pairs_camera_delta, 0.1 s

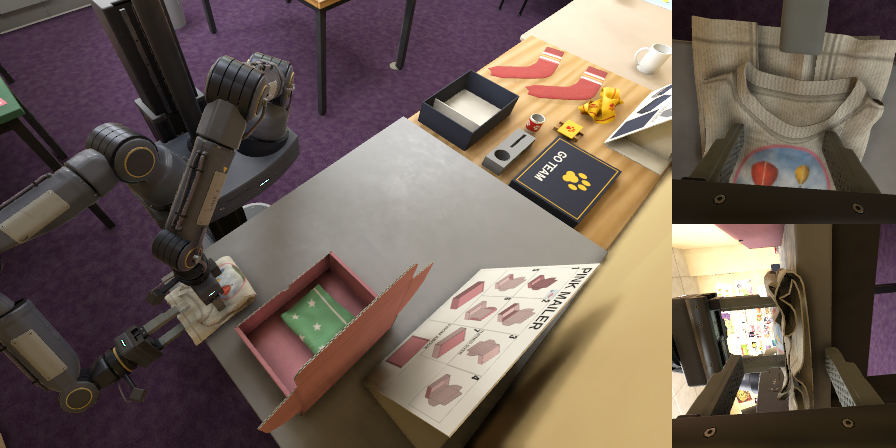R -364 221 824, 73 -54 41, -4 57 82, 73. L -300 169 852, -1 55 84, -68 -61 39, 70. Base. Camera 832, 2 -55 -83

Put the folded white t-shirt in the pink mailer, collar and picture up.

R: position x=+0 y=+4 z=+5 grip=+5 | L: position x=-4 y=+4 z=-2 rotation rx=-0.1 ry=+0.0 rz=+0.1
